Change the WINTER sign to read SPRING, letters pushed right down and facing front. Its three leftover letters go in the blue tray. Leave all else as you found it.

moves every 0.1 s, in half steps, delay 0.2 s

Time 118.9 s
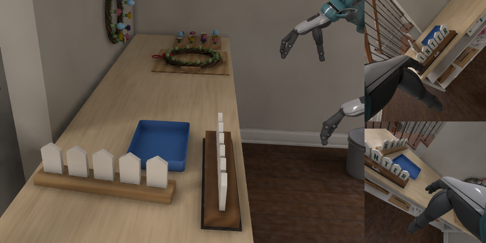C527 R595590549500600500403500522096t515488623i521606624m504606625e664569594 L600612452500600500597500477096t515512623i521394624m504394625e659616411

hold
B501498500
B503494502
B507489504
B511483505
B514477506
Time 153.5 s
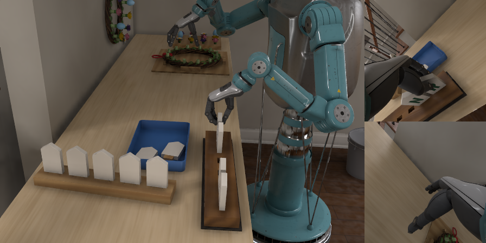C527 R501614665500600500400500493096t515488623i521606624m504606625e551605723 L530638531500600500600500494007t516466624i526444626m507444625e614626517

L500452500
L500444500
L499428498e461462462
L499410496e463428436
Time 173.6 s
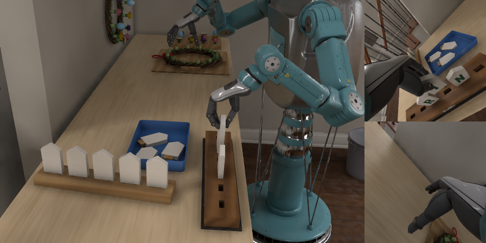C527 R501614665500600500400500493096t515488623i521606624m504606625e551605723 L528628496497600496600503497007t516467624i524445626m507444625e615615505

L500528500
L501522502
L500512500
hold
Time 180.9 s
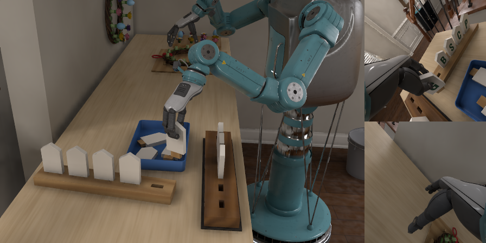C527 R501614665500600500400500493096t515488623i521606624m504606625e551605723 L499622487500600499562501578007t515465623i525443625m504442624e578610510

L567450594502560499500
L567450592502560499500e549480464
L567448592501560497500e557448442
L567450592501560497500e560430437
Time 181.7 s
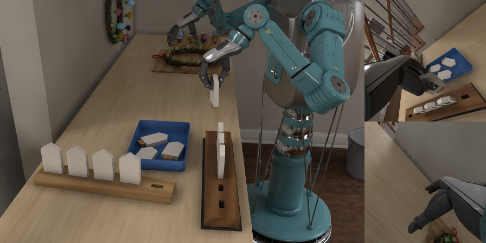C527 R501614665500600500400500493096t515488623i521606624m504606625e551605723 L526603525500600499600500507007t516465623i525443625m504442624e600597495

L512534519
L502530506
L500516500
L499504498500500500500
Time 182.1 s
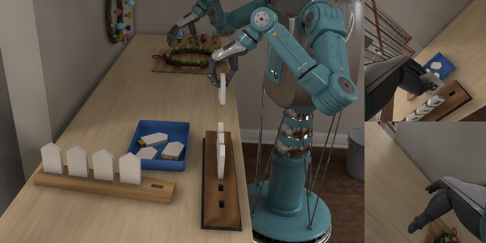C527 R501614665500600500400500493096t515488623i521606624m504606625e551605723 L530608531500600500600500494007t515465623i521442625m504443624e604601496

hold
hold
L501516502503506503500
L501536502506512505500
L503564501506514505500
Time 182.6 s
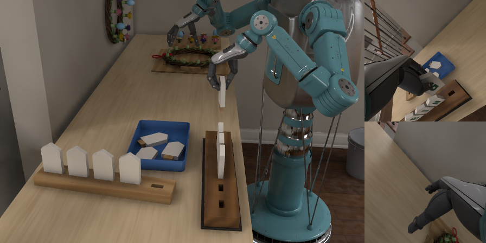C527 R501614665500600500400500493096t515488623i521606624m504606625e551605723 L530609530500600500600500494007t515465623i521442625m504443624e605603497

L502582499504510505500
L502590499503506503500t503462479
L502582499
L500562500
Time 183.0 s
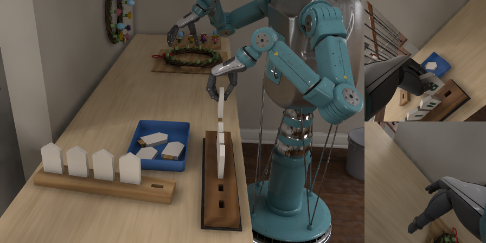C527 R501614665500600500400500493096t515488623i521606624m504606625e551605723 L530623531497600504599504486007t515465623i521442625m504443624e615614504

L501542502
L500528500
L500522500
L500512500
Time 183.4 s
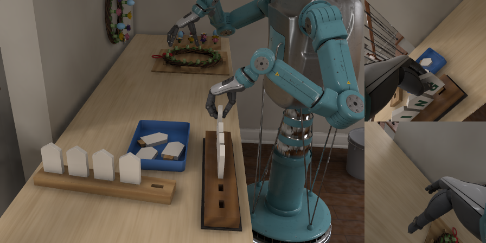C527 R501614665500600500400500493096t515488623i521606624m504606625e551605723 L530635531497600505599504485007t514465623i521442625m503443624e619617508

hold
hold
L500500500
Lt502462480
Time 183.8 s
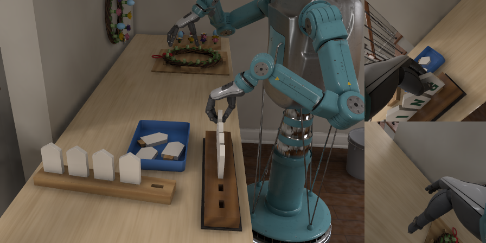C527 R501614665500600500400500493096t515488623i521606624m504606625e551605723 L530637531497600505599504485007t514465623i521442625m503443624e620618508

L500504500
L500512500
L500518500
L500520500
L500522500
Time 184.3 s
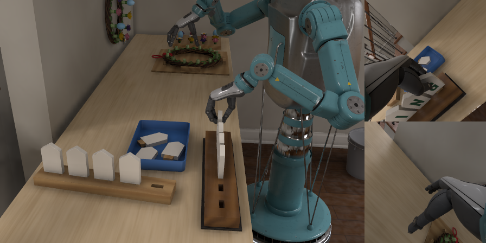C527 R501614665500600500400500493096t515488623i521606624m504606625e551605723 L530639531497600505599504485007t514465623i521442625m503443624e621619509

L500524500
L501528497
Lt507461478i499521490
hold
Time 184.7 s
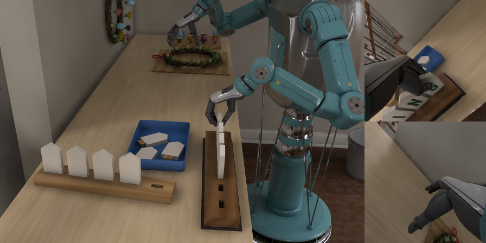C527 R502614665500600500400500493096t515488623i521606624m504606625e551605723 L530640531495600504599505485007t514465623i521442625m503443624e622619510

hold
hold
L502518499t503479492i500511496m501509496
L502510499t499500500i500501500m500501500
L500506500t500501500i499499500m500499500
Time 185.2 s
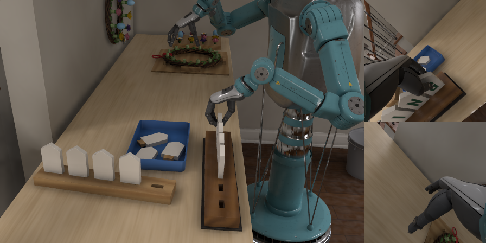C527 R502614665500600500400500493096t515488623i521606624m504606625e551605723 L530640531495600504599505485007t515465623i521442625m504443624e622619509

L500502500t500501500i499498500m500499500
Lt500501500i500498500m500498500
L500496500i500498500m499498500
L500494500t500509500i501491500m500490500
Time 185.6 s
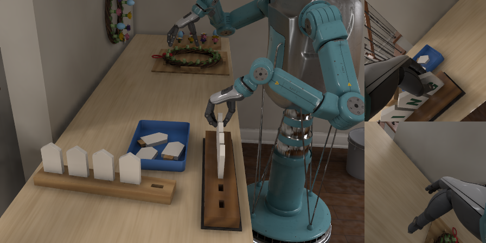C527 R501614665500600500400500493096t515488623i521606624m504606625e551605723 L530641531497600504599504485013t515468624i521440625m504441624e621619509

L500488500t500512500i501488500m501486501
L500478500i502490500m502489501
L500466500t500504500m502495500
L500446500m502498500e477488486
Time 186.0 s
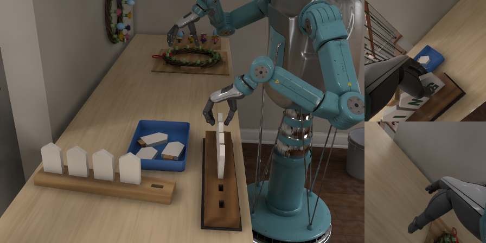C527 R501614665500600500400500493096t515488623i521606624m504606625e551605723 L530638531497600505599504485035t515479624i522429625m504428625e620618508

L500430500
L500420500i501500500
L500416500
L500418500
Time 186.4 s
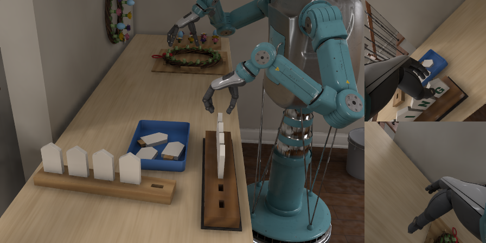C527 R501614665500600500400500493096t515488623i521606624m504606625e551605723 L530625531497600504599504485038t515479624i523427625m506427625e615614504

L500424500500500500500
L500438500
L500454500
L500476500
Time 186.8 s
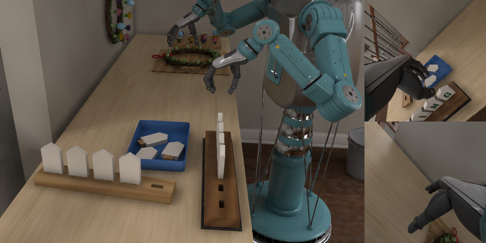C527 R501614665500600500400500493096t515488623i521606624m504606625e551605723 L531609531496600504599504485038t515479624i524427625m506427625e607605498

hold
hold
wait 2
B500502498
B499507490
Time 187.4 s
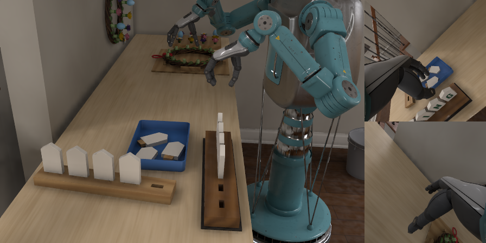C527 R501614665500600500400500493096t515488623i521606624m504606625e551605723 L531606531496600504599504485038t515479624i524427625m506427625e606603497

B498514479
B497521468
B496527458
L499500498 B496533449
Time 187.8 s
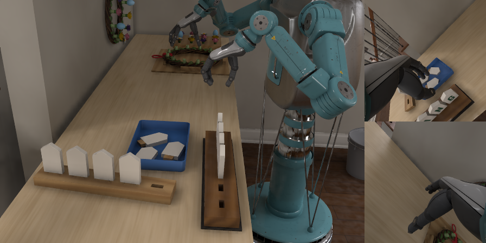C527 R505614667500600500400500499096t515488623i521606624m504606625e558605722 L526606531497600504598504479038t515479624i524427625m506427625e600603493

B496539441
B496543434
B496546428
B496549424
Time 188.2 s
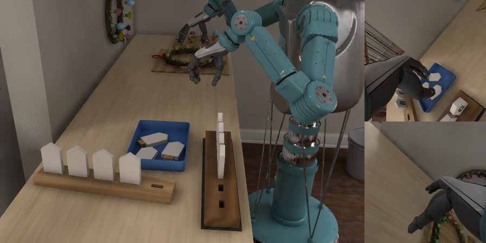C527 R517614671500600500401500516096t515488623i521606624m504606625e579605715 L514606533498600505593504463038t515479624i524427625m506427625e580603483

B496551422
B495551422
B495551422
B496549424
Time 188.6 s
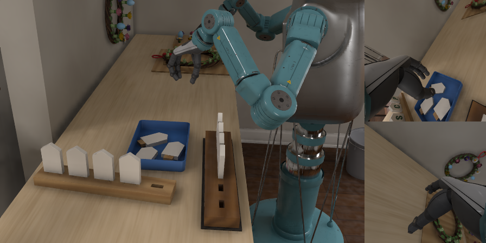C527 R533614673500600500408500539096t515488623i521606624m504606625e604605702 L498606539499600505581504442038t515479624i524427625m506427625e550603475

B496546428
B496543434
B496539441
B497534448
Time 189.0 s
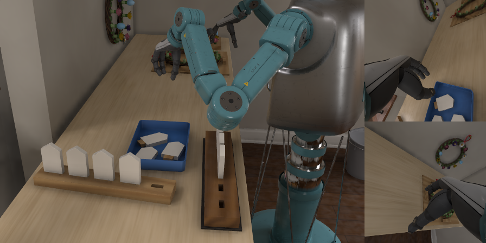C527 R548614671500600500419500558096t515488623i521606624m504606625e624605684 L485606549500600505567504426038t515479624i524427625m506427625e522603475

B497527457
B497521467
B498514478
B499507489
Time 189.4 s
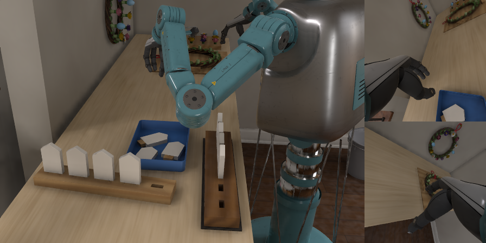C527 R557614668500600500427500568096t515488623i521606624m504606625e634605671 L478606556501600505556504417038t515479624i524427625m506427625e504603478

hold
hold
hold
hold
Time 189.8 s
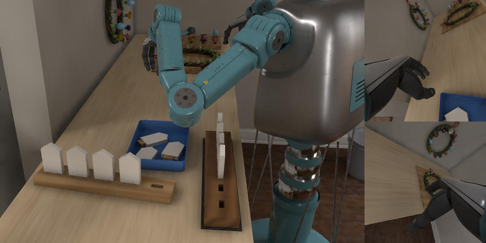C527 R559614668500600500429500570096t515488623i521606624m504606625e635605669 L477606557501600505554504416038t515479624i524427625m506427625e502603478

hold
hold
L489504487500488500500
L476508472500476500500
L462512453500460500500
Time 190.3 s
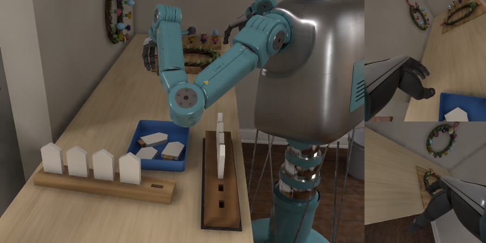C527 R558614668500600500428500570096t515488623i521606624m504606625e635605669 L476606556501600505557504418038t515479624i524427625m506427625e503603478

L452516440498448501500
L438520423498434501500
L428524411497424499500
L422526405497418499500
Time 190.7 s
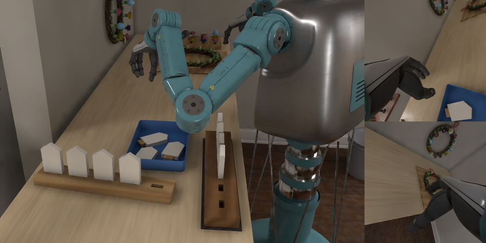C527 R558614668500600500428500570096t515488623i521606624m504606625e635605669 L467609544499600505582504443038t515479624i524427625m506427625e508607475

L419526402496416499500
L419526402496414499500
L418526400496414499500
L418526400498414501500
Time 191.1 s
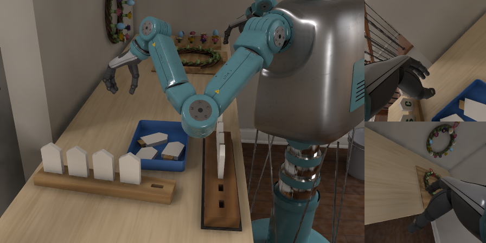C527 R558614668500600500428500570096t515488623i521606624m504606625e635605669 L450615524499600503600501498038t515479624i524427625m506427625e510608473

L416526401498414501500
L417526402497414499500
L417526402497414499500
L419526404498416501500
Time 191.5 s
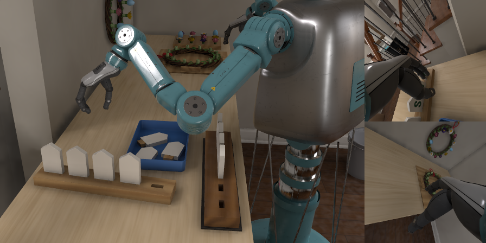C527 R558614668500600500428500570096t515488623i521606624m504606625e635605669 L433620504499600501583500556038t515479624i524427625m506427625e505605476

L423524407498420501500
L430520417498430501500
L443516432498442501500
L459512448498456501500
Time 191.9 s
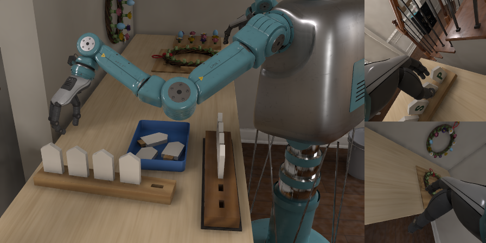C527 R558614668500600500428500570096t515488623i521606624m504606625e635605669 L418626485500600501541499591038t515479624i524427625m506427625e495598485

L470508465499470503500
L484502482499484503500
L494500494
hold
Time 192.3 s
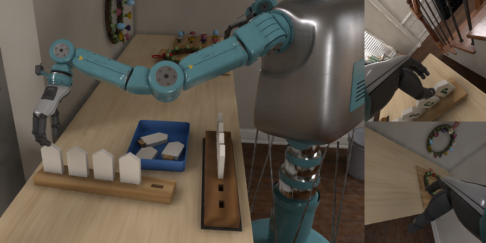C527 R558614668500600500428500570096t515488623i521606624m504606625e635605669 L412628477500600500518500598038t515479624i524427625m506427625e488592494

hold
L498498501500500500500
hold
L500500500
L498500507
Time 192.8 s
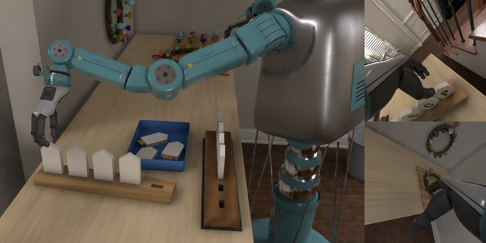C527 R558614668500600500428500570096t515488623i521606624m504606625e635605669 L411627477500600500518500598038t515479624i524427625m506427625e488592494

L493500519500502500500
L492500521
L495500512500502500500
hold
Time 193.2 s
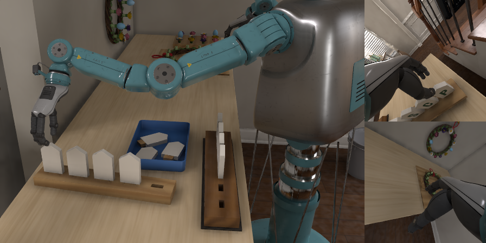C527 R558614668500600500428500570096t515488623i521606624m504606625e635605669 L410627479500600500519500598038t515479624i524427625m506427625e487592497

hold
hold
L500516500t500498500i500502500m500502500
L500534500t500496500i500504500m500504500
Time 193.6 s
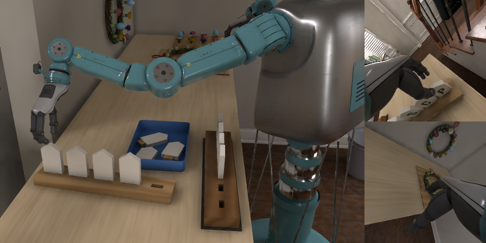C527 R558614668500600500428500570096t515488623i521606624m504606625e635605669 L410627480500600500519500598038t515479624i524427625m506427625e487592497

L500552500t500496500i500504500m500504500
L501556502t500496500i500504500m500504500
L501550502t500497500i500504500m500504500
L500536500t500497500i500504500m500504500
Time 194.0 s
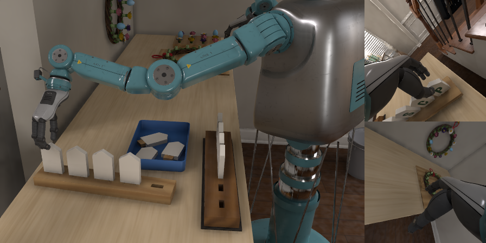C527 R558614668500600500428500570096t515488623i521606624m504606625e635605669 L410635480500600500519500598030t515476624i524431625m506430625e488595498

L500522500t500497500i500504500m500504500
L500510500t500497500i500504500m500504500
Lt500496500i500504500m500504500
Lt500496500i500504500m500504500
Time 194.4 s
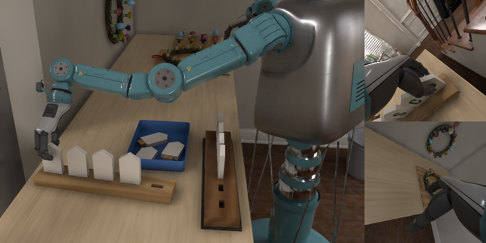C527 R558614668500600500428500570096t515488623i521606624m504606625e635605669 L410642480500600500519500598021t515472624i524436625m506435625e488596498

L500500500t500496500i500505500m500504500
Lt500496500i500505500m500504500
Lt500499500i500505500m500505500
Li500501500m501500500
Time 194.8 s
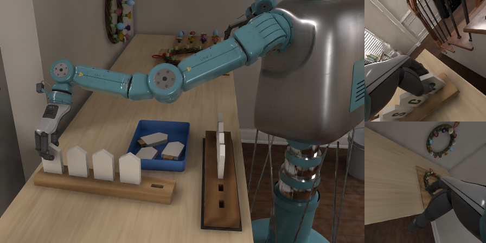C527 R558614668500600500428500570096t515488623i521606624m504606625e635605669 L410642480500600500519500598012t515468624i524441625m506440625e488596498

Lt502483495i498507497m500506497
L500492500t504467485i496514493m499513492
L500478500t506458477i495520490m498519489
L500464500t506460478i496521490
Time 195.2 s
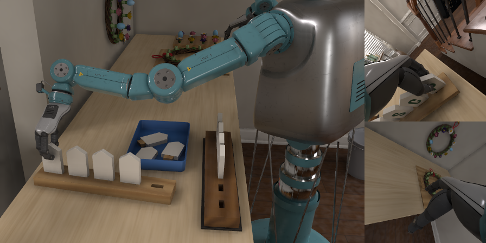C527 R558614668500600500428500570096t515488623i521606624m504606625e635605669 L410642480500600500519500598009t515466624i524443625m507442625e488596498

L500458500m498520489
L500450500t506460477
L500440500
L499430498
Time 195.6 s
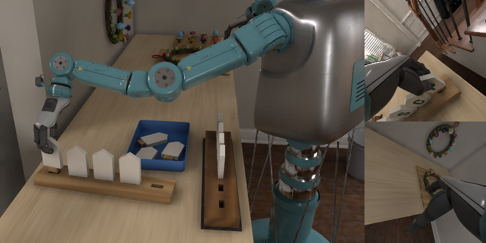C527 R558614668500600500428500570096t515488623i521606624m504606625e635605669 L410634480500600500519500598007t514465624i526444625m506442625e488594497

L500420500
L500422500
L500438500e491466497
L500462500
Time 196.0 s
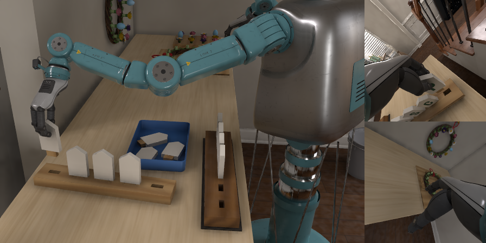C527 R558614668500600500428500570096t515488623i521606624m504606625e635605669 L410619480500600500519500598007t514465623i526444625m506442625e486588497

hold
L500496500t509461478i494521490m499521488
hold
hold
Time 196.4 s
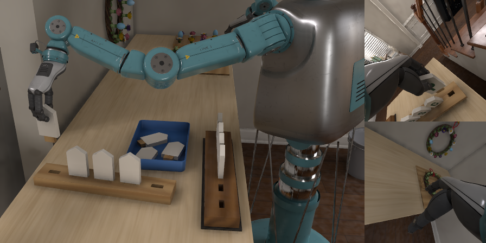C527 R558614668500600500428500570096t515488623i521606624m504606625e635605669 L410613480500600500519500598007t514465623i525443625m506442625e485585496

B501498503
Lt505461478i498524489m498518490 B502494513
B504489526
B506484540
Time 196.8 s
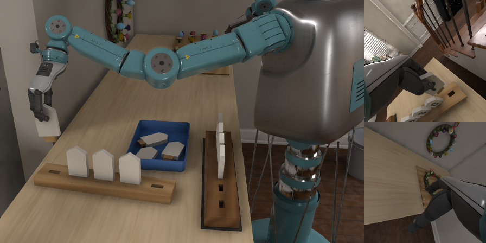C527 R558614668500600500428500569096t515488623i521606624m504606625e633605670 L411613479500600500518500598007t518465624i521442625m507445624e486585495

B509479551
B511474561
B512471568
Lt502461478i496523489 B513470572
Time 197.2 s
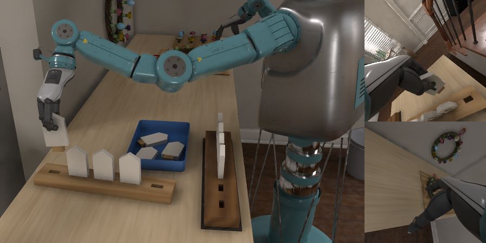C527 R546614668500600500420500559096t515488623i521606624m504606625e619605682 L425613461500600500506500600007t518465624i523442626m508444624e499585487

B513470574
B513470573
B512471569
B511474562
